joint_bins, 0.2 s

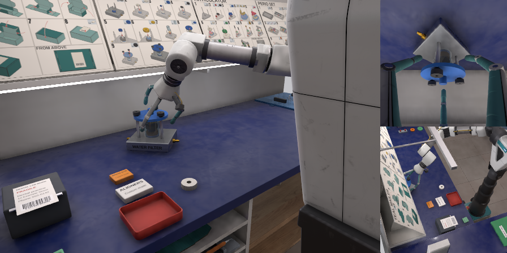R joints 62 39 -61 90 -141 70 167, 740 -158 116, 65 0 -76, 38 86 32, 128, tips 0 -70 199, 61 35 200, -61 35 200. Torso joints 453. Base. Camera -56 272 408, 75 -56 -35, -60 -80 -2

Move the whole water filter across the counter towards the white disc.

128 126 128 123 128 125 126 187 128 128 128 128 128 128 128 128 128 128 128 128 128
